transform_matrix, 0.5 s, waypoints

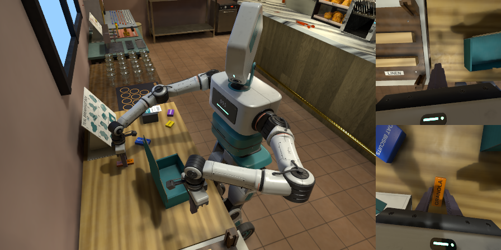R 624 -230 15, -1 0 -100, 20 98 0, 40. L 454 300 196, 0 0 -100, -3 -100 0, 0. Base. Camera 681 703 1008, -34 -69 -64, -90 44 0
right matrix: -0.980 0.197 -0.006 0.624 0.197 0.980 0.000 -0.230 0.006 -0.002 -1.000 0.015; gripper: 0.040
left matrix: 1.000 -0.031 -0.001 0.454 -0.031 -1.000 0.002 0.300 -0.001 -0.002 -1.000 0.196; gripper: 0.000
base: 0.000 0.000 0.000

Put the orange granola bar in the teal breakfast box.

right matrix: -0.980 0.197 -0.006 0.624 0.197 0.980 -0.001 -0.230 0.006 -0.002 -1.000 0.015; gripper: 0.031
